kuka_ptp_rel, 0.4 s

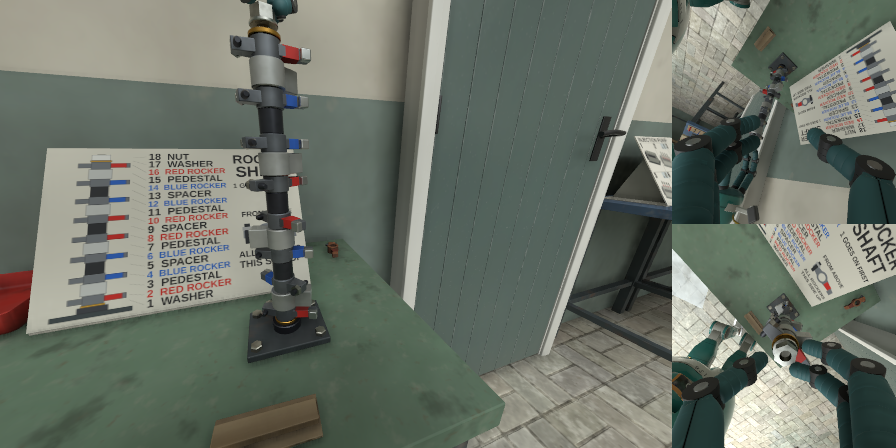R joints 153 83 -92 112 126 -101 124, 402 -215 400, 1 -1 -100, 47 -88 1, 28, tips 0 -25 145, 12 27 147, -12 13 142. L joints 115 62 -45 99 -60 85 89, 456 25 428, -4 -62 -79, 96 20 -20, 48, tips 0 33 146, 12 -32 146, -12 -32 146. Torso joints 384. Base. Head -46 17. Camera 158 -67 253, 67 -68 -29, -72 -70 0

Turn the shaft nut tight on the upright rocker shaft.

R: PTP_REL {A1 -5.74, A2 0.36, A3 7.68, A4 0.51, A5 -1.03, A6 -2.21, A7 -43.62}
R: GRIP(34.9)
R: SET_middle({middle_x 0.0, middle_y -8.8, middle_z 0.4})
L: PTP_REL {A1 0.00, A2 0.13, A3 0.07, A4 0.43, A5 0.03, A6 -0.13, A7 0.29}
L: GRIP(47.8)
SET_base({forward 0.4, left -0.1, turn_left 0.02})
